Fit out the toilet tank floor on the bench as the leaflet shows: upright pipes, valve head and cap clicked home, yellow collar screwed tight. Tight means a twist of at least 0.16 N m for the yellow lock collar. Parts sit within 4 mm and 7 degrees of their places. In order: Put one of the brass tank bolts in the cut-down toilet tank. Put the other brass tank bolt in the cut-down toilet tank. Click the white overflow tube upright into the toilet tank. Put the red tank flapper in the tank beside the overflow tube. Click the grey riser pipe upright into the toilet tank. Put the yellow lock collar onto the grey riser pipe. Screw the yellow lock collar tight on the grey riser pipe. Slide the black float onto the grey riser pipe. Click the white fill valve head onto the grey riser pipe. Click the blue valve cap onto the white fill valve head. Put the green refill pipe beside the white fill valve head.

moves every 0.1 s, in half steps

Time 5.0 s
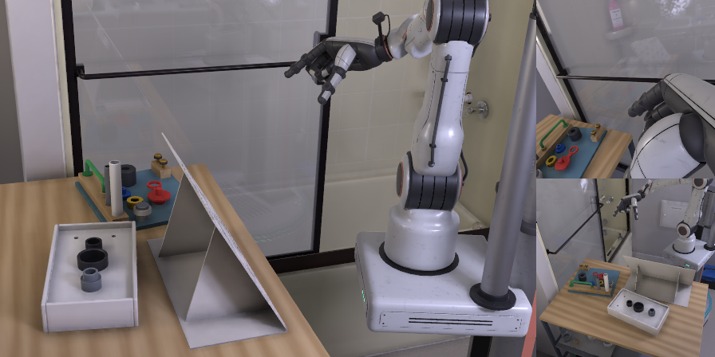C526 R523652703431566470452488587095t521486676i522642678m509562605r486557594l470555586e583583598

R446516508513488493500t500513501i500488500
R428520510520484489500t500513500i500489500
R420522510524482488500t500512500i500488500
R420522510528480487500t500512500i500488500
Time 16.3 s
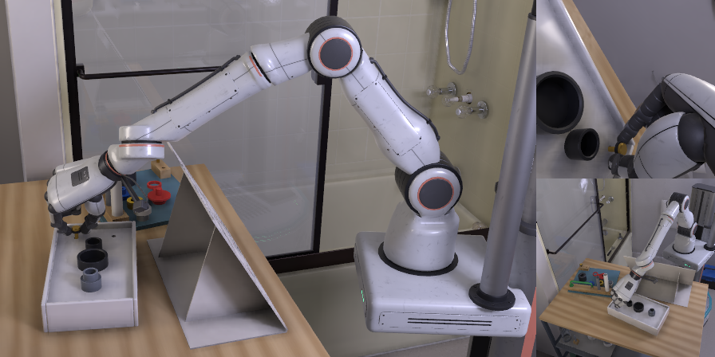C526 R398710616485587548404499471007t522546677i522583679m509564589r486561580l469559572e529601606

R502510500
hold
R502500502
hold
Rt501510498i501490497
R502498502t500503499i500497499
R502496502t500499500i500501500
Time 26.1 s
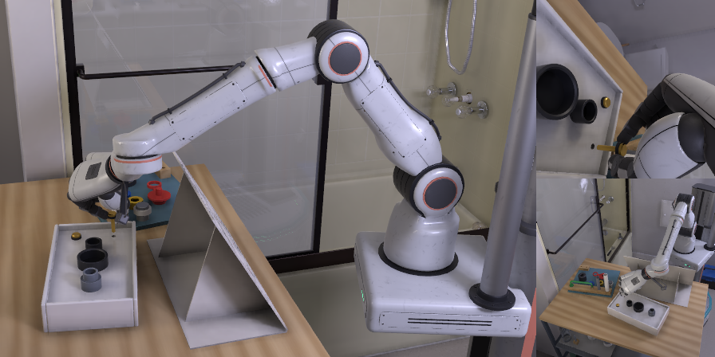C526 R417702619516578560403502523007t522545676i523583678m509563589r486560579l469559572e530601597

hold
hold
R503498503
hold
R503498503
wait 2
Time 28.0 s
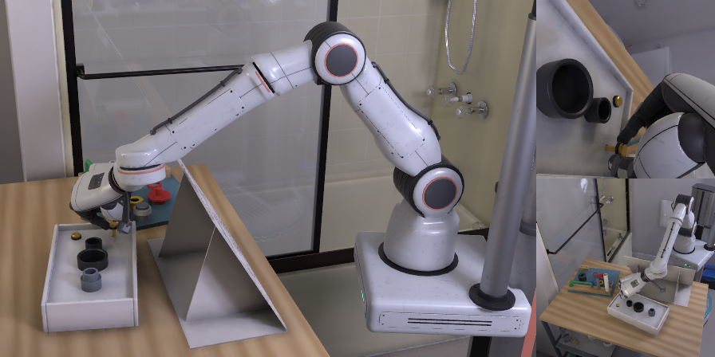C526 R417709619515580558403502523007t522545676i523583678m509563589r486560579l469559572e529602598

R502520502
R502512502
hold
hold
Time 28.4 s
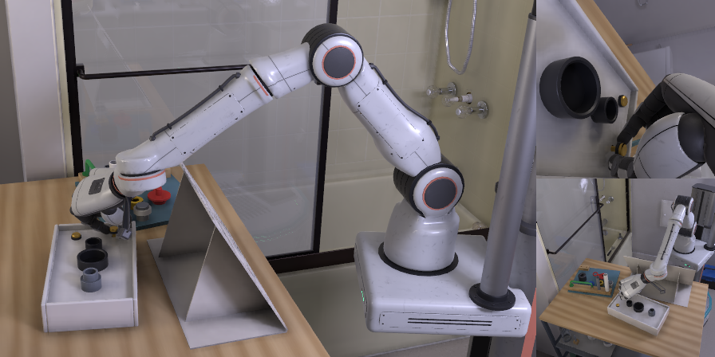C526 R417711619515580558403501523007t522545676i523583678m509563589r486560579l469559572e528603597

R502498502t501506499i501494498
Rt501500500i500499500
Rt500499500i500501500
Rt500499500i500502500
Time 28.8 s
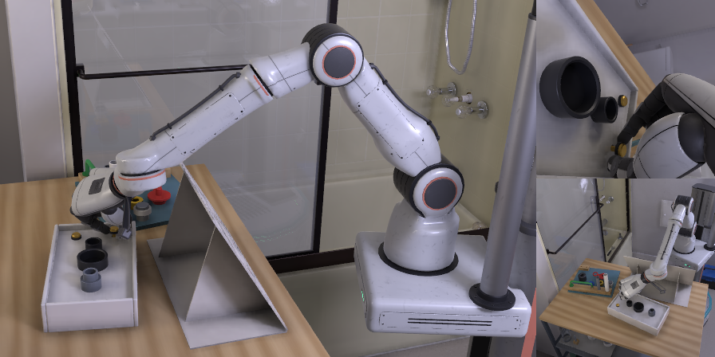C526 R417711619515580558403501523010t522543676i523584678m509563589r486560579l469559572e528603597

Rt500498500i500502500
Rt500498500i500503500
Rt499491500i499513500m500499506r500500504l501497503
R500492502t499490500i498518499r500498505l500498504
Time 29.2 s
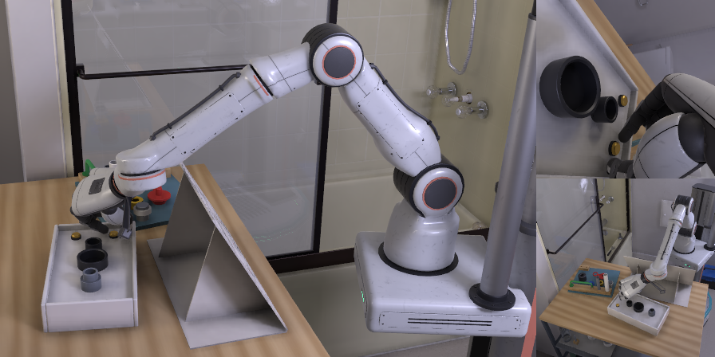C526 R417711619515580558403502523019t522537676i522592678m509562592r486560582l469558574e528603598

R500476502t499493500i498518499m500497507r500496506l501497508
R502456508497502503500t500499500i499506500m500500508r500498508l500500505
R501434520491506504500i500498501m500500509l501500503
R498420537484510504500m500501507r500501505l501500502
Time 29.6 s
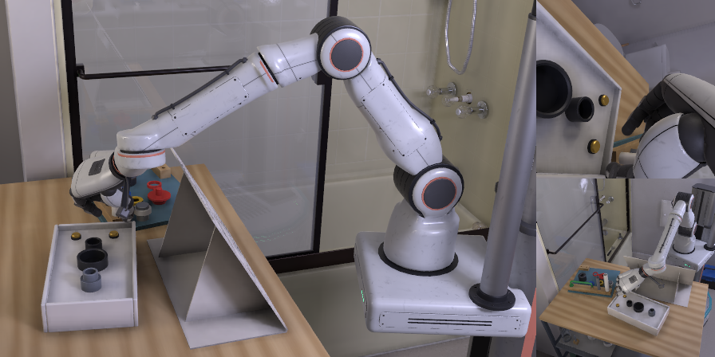C526 R417701622515583554403501526027t521534676i521602678m509561603r486557590l469557580e532600599

R498414552479512505500r500500503l500500502
R496414564475512508500i500498500r500500503l500500502
R495418569474514510500l500500502
R496422573472516513500
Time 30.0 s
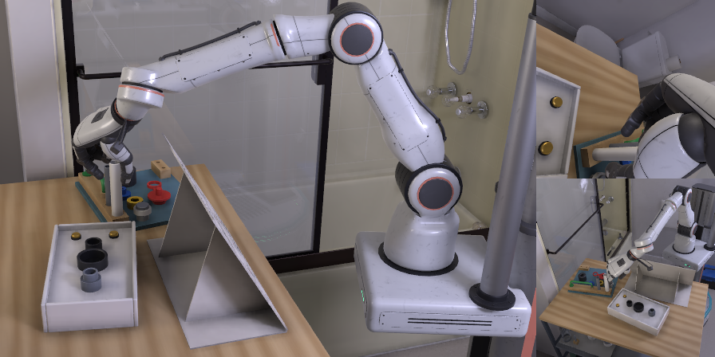C526 R415683635514592536406501535026t521534676i521600678m509561605r486557594l469556583e538595607

R496430581472514513500l501499501
R496452583476514512500l501499501
R497498577478514511500
R497536560482512510500
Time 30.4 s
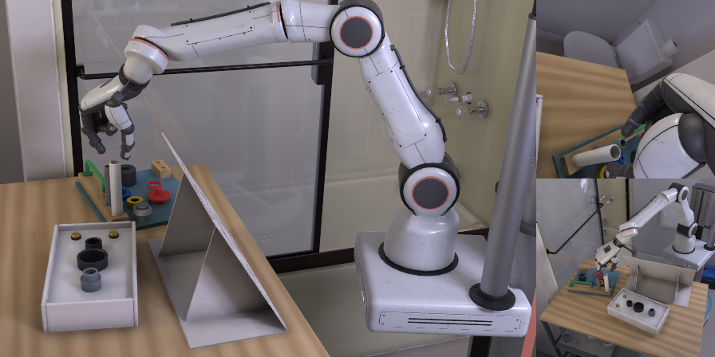C526 R414678650509598516411501545026t521534676i521600678m509561605r486557594l470555584e541594615

R499552533488508509500
R502546510493504506500
R504536501497502503500
R504526499498502502500
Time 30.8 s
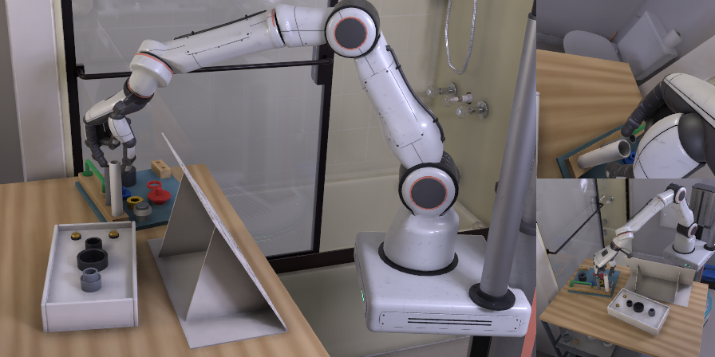C526 R413687653507599510412501547026t521534676i521600678m509561605r486557594l470555584e539595618

R502512500
hold
hold
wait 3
R502498498
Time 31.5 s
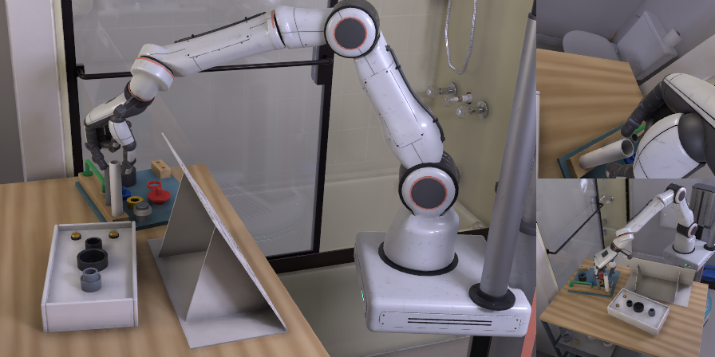C526 R413689653506599511412500548026t521534676i521600678m509561605r486557594l470555584e539595618

hold
hold
hold
R504510501t500503501i500495500
R506522501i500494500
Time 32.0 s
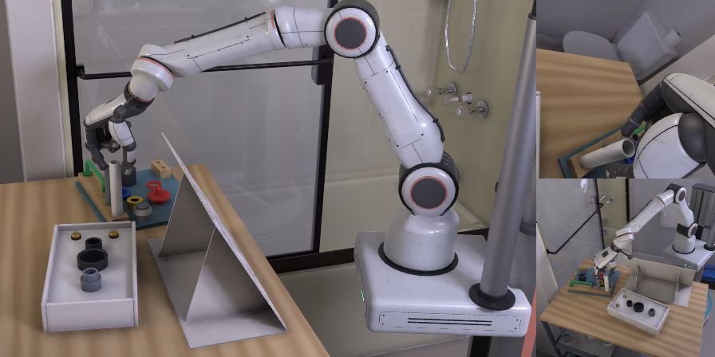C526 R413689652506599511412500548025t521534676i521600678m509561605r486557594l470555584e539595617

R504524501t500504500i500494500
R502516500t500506500i500494500
R502508500i500494500
Rt500505500i501494500
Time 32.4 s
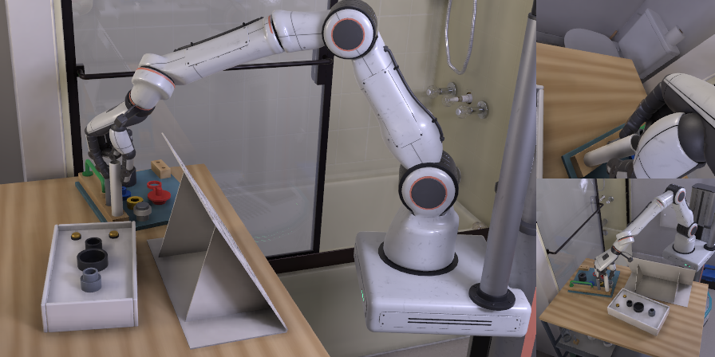C526 R414694652506599511412501548014t522541677i522591678m509561605r486557594l470555584e538595618

Rt500505500i501494500
Rt500505500i501494500
Rt500503499i500496499
Rt500508497i501491497m500500498r500500497l500500498
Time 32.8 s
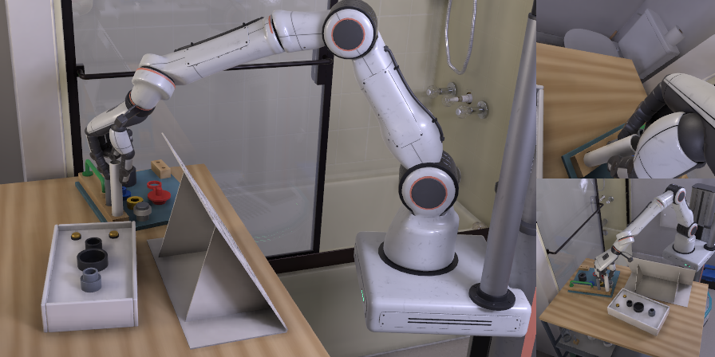C526 R414694652506599511412500548010t522543677i522587679m509562605r486557594l470555584e538595618

R502494500t501515496i502486495m500500495r500500496l501500496
R502480500t501517495i502484495r500500496l501501496
R502460500t501517495i502484495m500500495r500500496l501501496
R502438489m500500496r499500496l501501496
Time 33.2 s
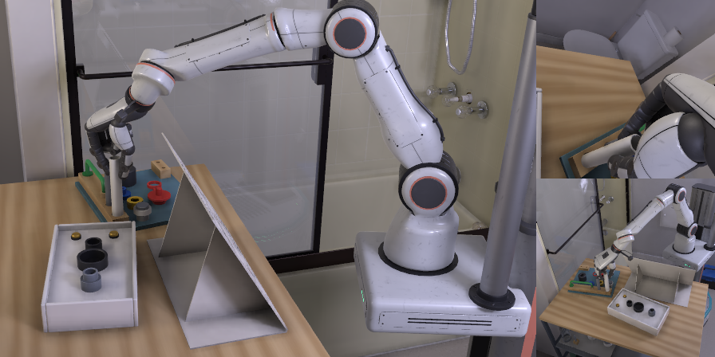C526 R414690652506599511412500548008t522544676i522586678m509562600r486557589l470556580e539595617

R500426473m500500496r499500496
R496430448m500500496r500501496l500501497
R495442425m500500496r500501496l500501497
R494456409m500500496r500501496l500501497
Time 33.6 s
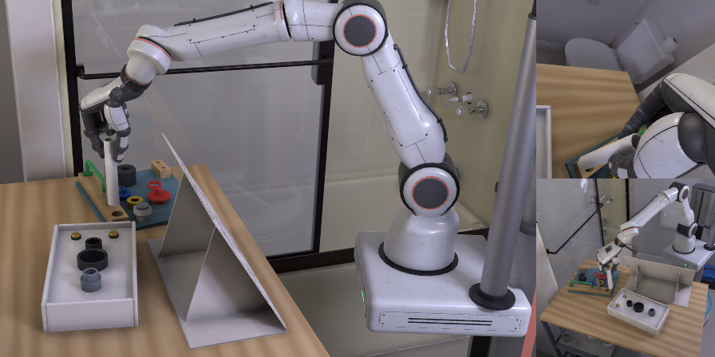C526 R413676642506599511412500548008t522545676i522586678m510562595r486558584l470558575e542593614

R493462405m500500496r499501497l500501497
R493470405
R492478403m500501497r500502498l500501499
R493488405
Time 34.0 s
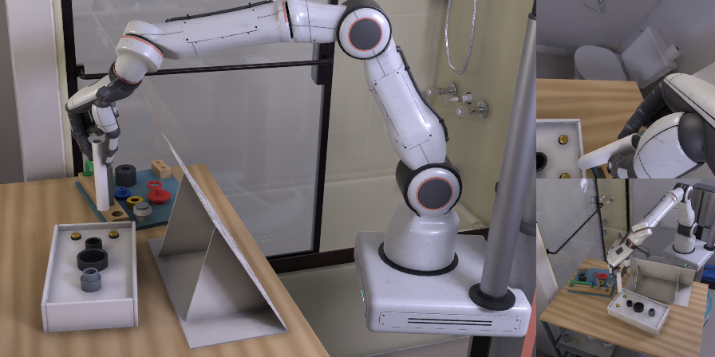C526 R411669621506599511412500548008t522545676i522586678m510563590r486559581l469559573e542593608

R493496409
R497512433m499501499r499502499
R498526455
R501530479
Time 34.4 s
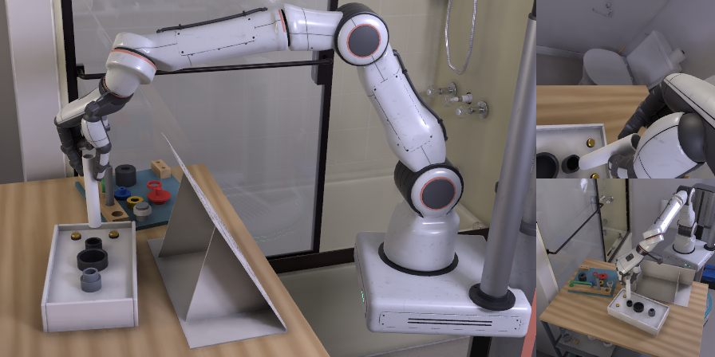C526 R410671605506599511412500548009t522545676i522586678m509564589r486561580l469559572e539595603

R503526493
R502514502
hold
hold
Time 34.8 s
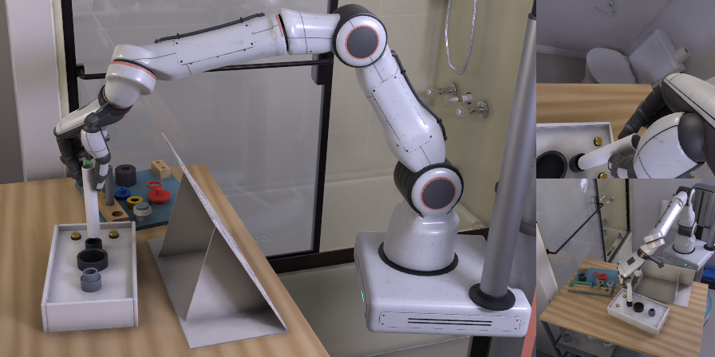C526 R410675604506599511412500548009t522545676i522586678m509564589r485561580l469559572e539595602

hold
hold
R503498503
hold
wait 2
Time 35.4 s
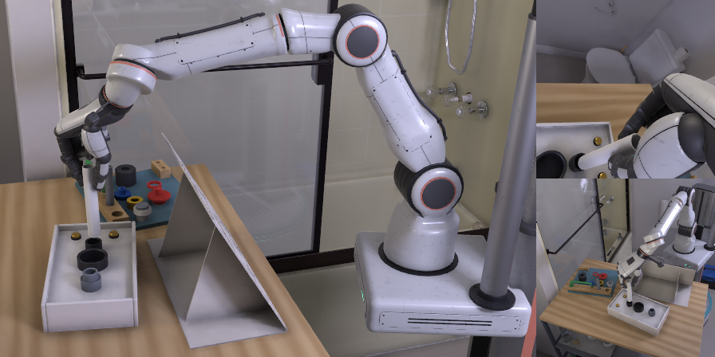C526 R410675604506599511412500548009t522545676i522586678m509564589r485561580l469559572e539595603

R502504502500500502500t500515496i503483494
R504512499501500504500
R504514499501500504500
R502512502
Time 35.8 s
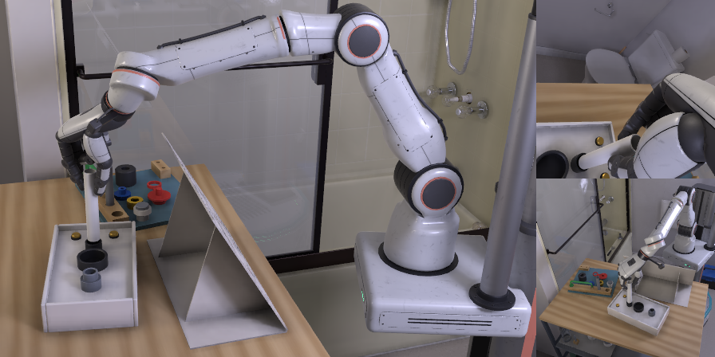C526 R410678604504599511412498548009t522544676i522585678m509564589r485561580l469559572e540594602

R502510502
R502510502
hold
hold
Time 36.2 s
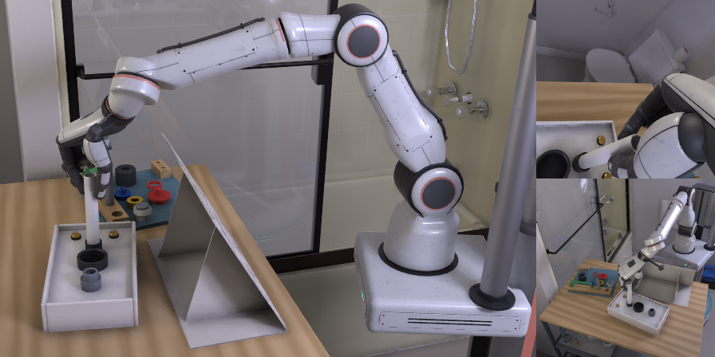C526 R410680604504599511412498548009t522544676i522585678m509564589r485561580l469559572e539595602

R502498502
hold
R502500502
R502508502
R502520502
R502528500
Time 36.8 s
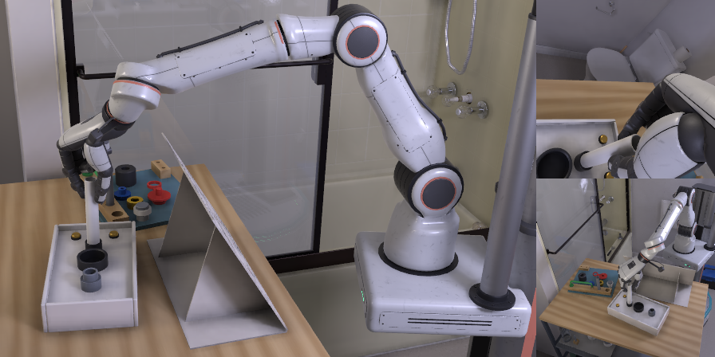C526 R410683604504599511412498548009t522544676i522585678m509564589r485561580l469559572e539595602

R502530500
R502536502
R502550502
R504550501
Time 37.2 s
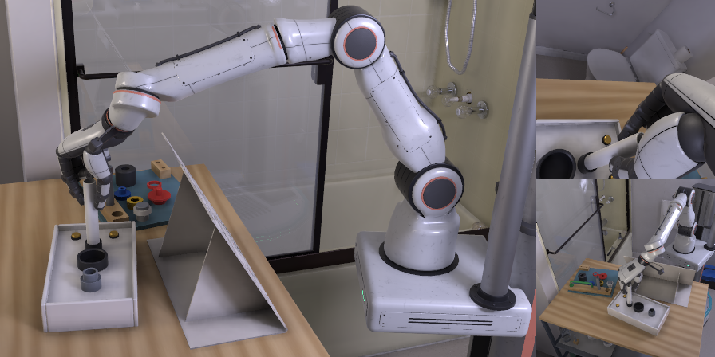C526 R409686604503599511412497547010t519543676i523584677m509565587r485561580l469559572e538596602

R509554502
R509556502
hold
hold
R510528500
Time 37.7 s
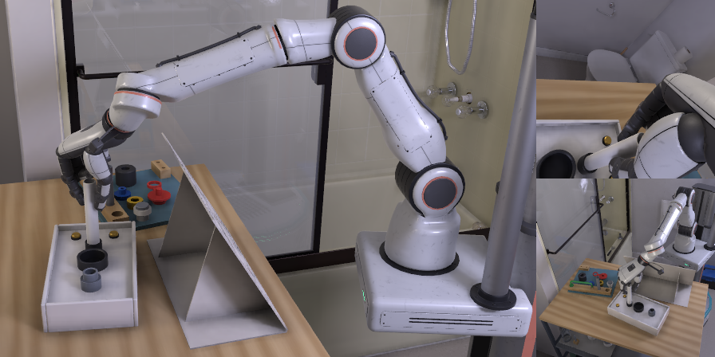C526 R409686604502599511412497547011t519542677i523583677m509565586r485561580l469559572e537596602

R510504500
R508494500
R508490500
R506490501
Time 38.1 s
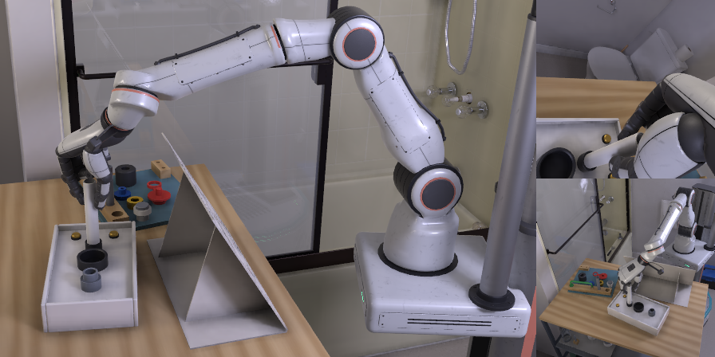C526 R410686604504599511412498547009t520544676i523585678m509564588r485561580l469559572e538596602

R506490501
hold
hold
R504494501t501508498i501492498
R502498502t500499500i500499500
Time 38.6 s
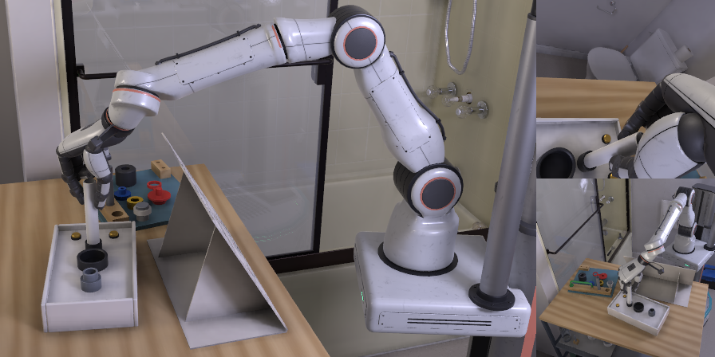C526 R410686604504599511412498547009t520544676i523586678m509564588r485561580l469559572e538595602

Rt500499500i500501500
R502498502t500498500i500501500
Rt500498500i500502500
Rt500497500i499502500
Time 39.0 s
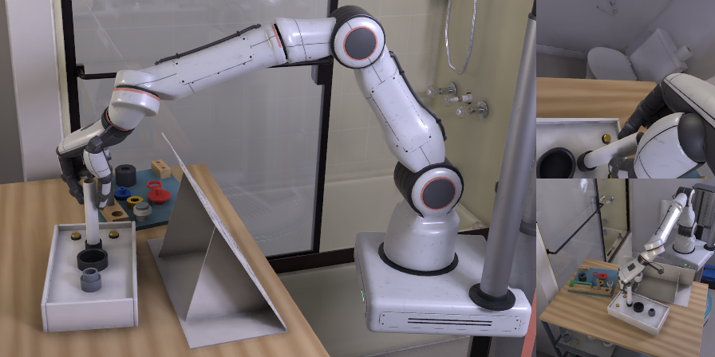C526 R410686604504599511412498548013t520542677i523588678m509564588r485561580l469559572e538595602

Rt501493500i499510500m500498506r500497504l501498504
R502492502m500499506r501496505l500498504
R505470503500502500500m500498512r500498508l501497508
R509456514500506502500m500499507r500499505
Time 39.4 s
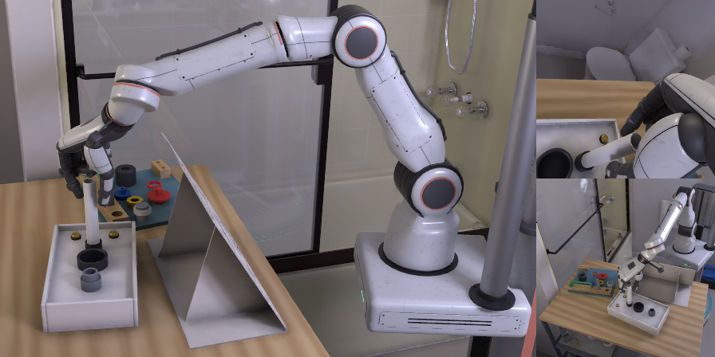C526 R410682605504599511413498549023t521535677i522598678m509562598r486558587l469556579e539595602

R519460547498516509500m500500503r500500504l501500504
R530482577497524513500m500500503r500500503l501500502
R536500592496530517500m500499505r500500503l500500503
R535512588496532517500r500500503
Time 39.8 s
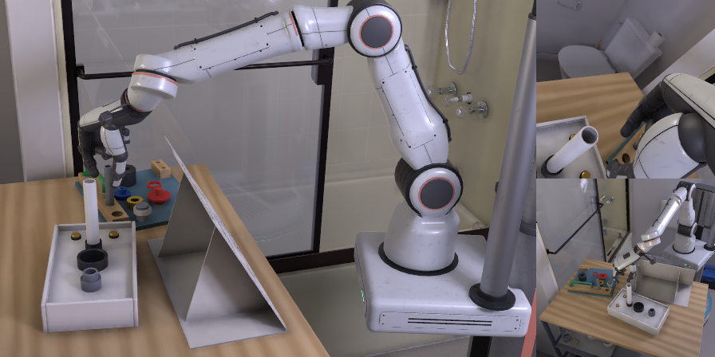C526 R416679621495600508424491564023t521535677i522598678m509561603r486557591l469556583e546591606

R534520585496532517500m500501503r500500503l500500502
R533522583494532520500
R533524581492530520500
R532524579492530520500
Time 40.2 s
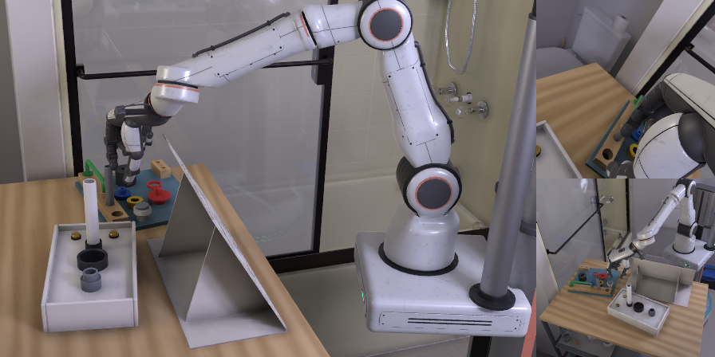C526 R421684638482598504443486581024t521535677i522598678m509562605r486557593l469556584e552588610

R533528581492532520500m500500501
R532528579490530521500
R532530579488528519500
R533534583488528519500
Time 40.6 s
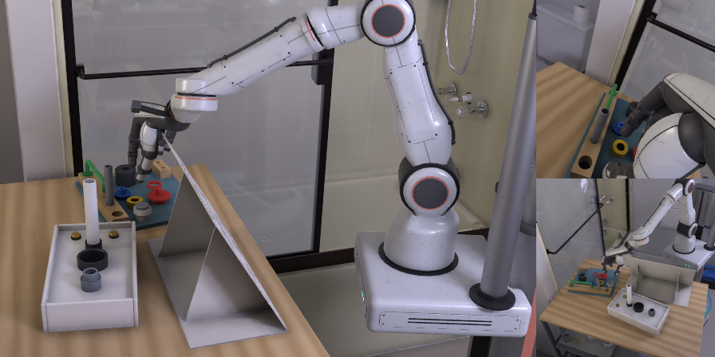C526 R427691656468595501464487592024t521535677i522598678m509561605r486557593l469556584e555587613

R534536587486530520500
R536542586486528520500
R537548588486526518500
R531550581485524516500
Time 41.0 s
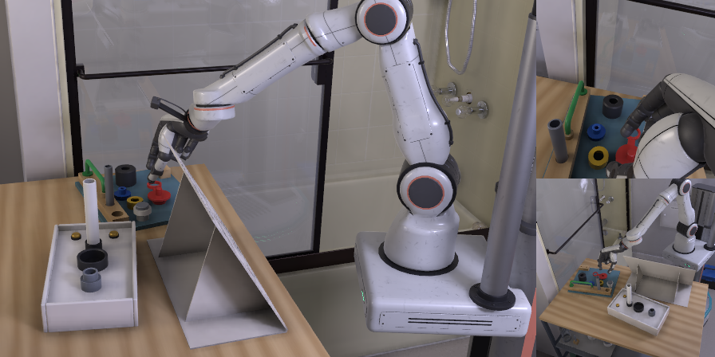C526 R433700674455589497484495599024t521535677i522598678m509561605r486557593l469556584e554588618

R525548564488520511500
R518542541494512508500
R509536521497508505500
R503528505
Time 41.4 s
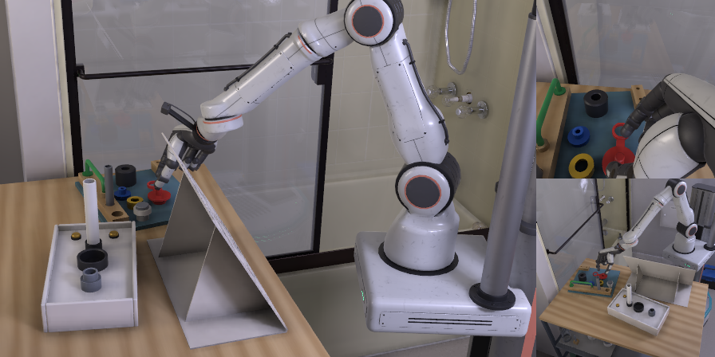C526 R436709682450587496493501600024t521535677i522598678m509561605r486557593l469556584e550590623

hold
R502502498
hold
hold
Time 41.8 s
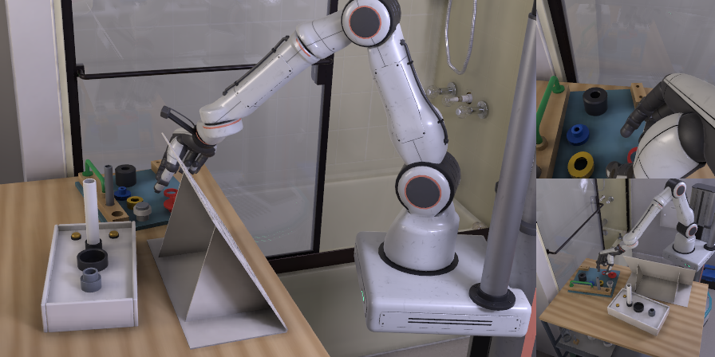C526 R436711682451587496493500600024t521535677i522598678m509561605r486557593l469556584e548591623

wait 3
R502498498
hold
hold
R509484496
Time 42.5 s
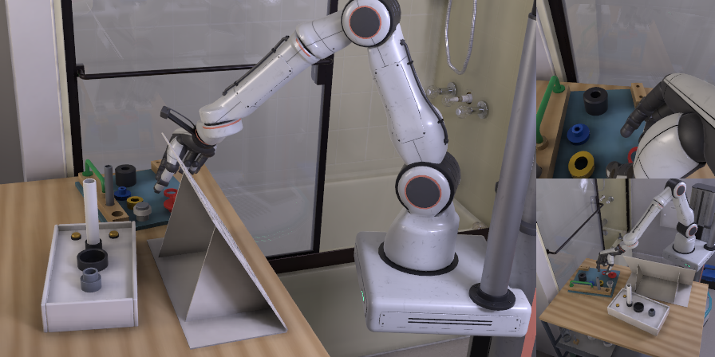C526 R436710682451587496493500600024t521535677i522598678m509561605r486557593l469556584e548591623

R520474489500502500500
R536474469500504500500
R549486454500504500500
R545498453500504500500
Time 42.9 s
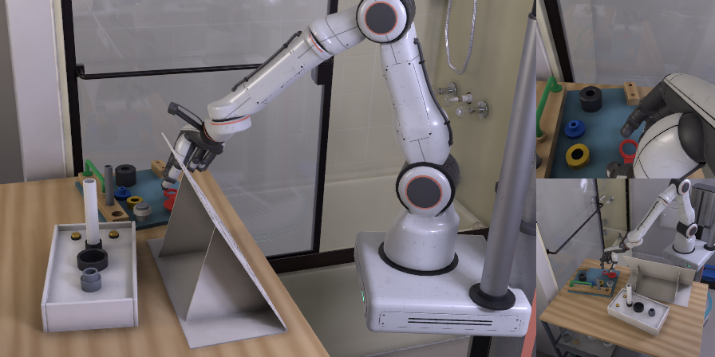C526 R443706676450587498495500600024t521535677i522598678m509561605r486557593l469556584e556587619

R537512463
R520522479
R508524492
R502514498
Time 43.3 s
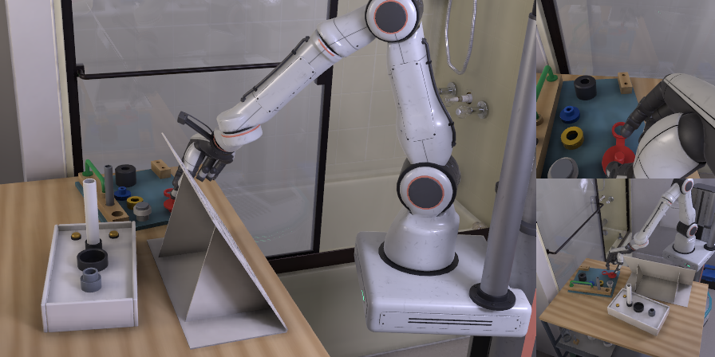C526 R448710671450587498496500600024t521535677i522598678m509561605r486557593l469556584e558587617

hold
hold
hold
R502512502t500503500i499497500
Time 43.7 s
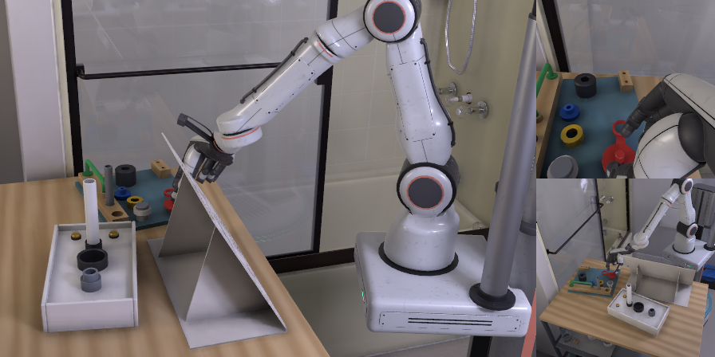C526 R447710671451587498496500600024t521535677i522598678m509561605r486557593l469556584e558587618

R502524502500502500500t500505500i499494500
R502526500
R500516498t500504500i500493500
R502508500t501504500i501493500
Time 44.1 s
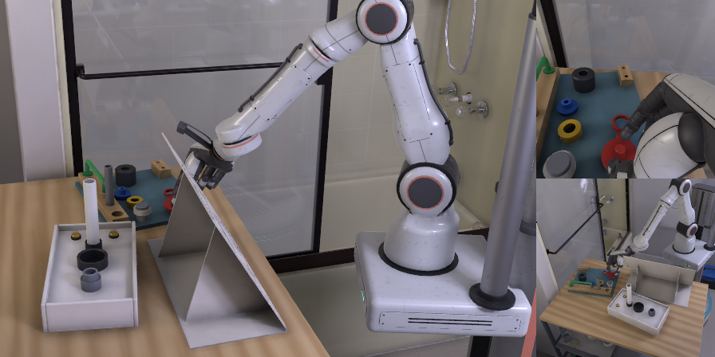C526 R448715671451587498497500600016t521540677i521592679m509561606r486557593l469556584e554588618

Rt500504500i501493500
Rt500504500i501493500
Rt499504500i500493500
Rt499504500i500493500
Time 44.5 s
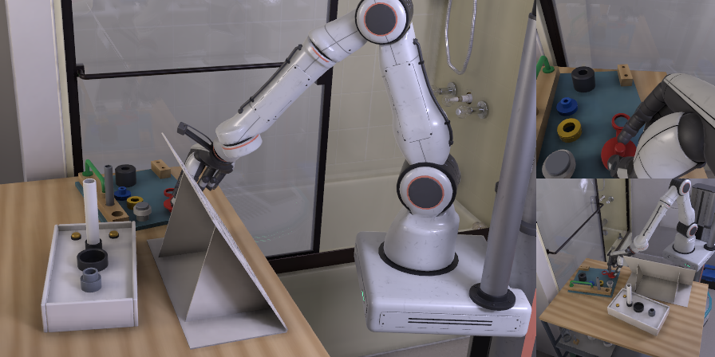C526 R448715671451587498497500600007t522545677i522584679m509562606r486557593l469556584e554588619

Rt499505500i500498499
Rt500505500
Rt500504499i501493498
Rt500509497i502485496m500500496r500500497l501500498
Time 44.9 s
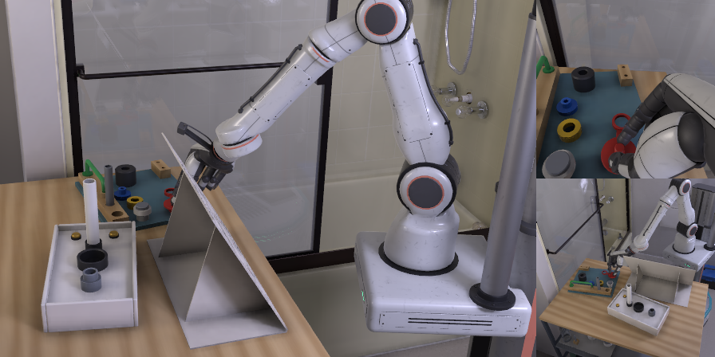C526 R448715671451587498497500600003t522548677i522582678m509562606r486557593l469556584e554588619

Rt501515494i504479493m500499495r500500496l501501496
R500496500t500512496i502486496r500500496
R500478500t500509498i501492498m500500495r500500496l501501496
R500454498m500500495r500500496l501501497
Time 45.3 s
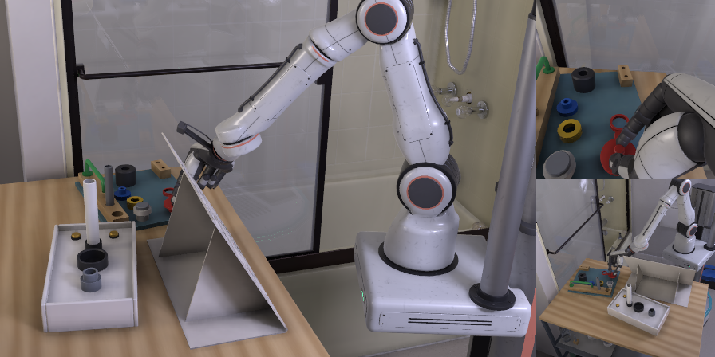C526 R447714671451587499497500600002t521547676i523579679m509561600r486557589l470557580e555588618

R499430496t501510498i501490497m500500496r500501496l501501497
R494410493t501509497i501491497m500500496r500501496l500501497
R489400488498502500500t502511497i502489496m500500496r500501496l500500497
R479394480t502513496i502487495m500500496r499501496l500501497
